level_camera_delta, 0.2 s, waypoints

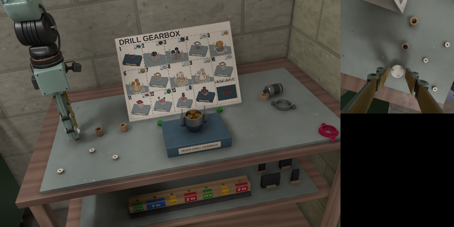R -396 574 807, 0 100 0, 32 0 -95, 55. Camera 637, -6 56 82, 99 11 0

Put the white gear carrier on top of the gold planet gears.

R500501500500500499482
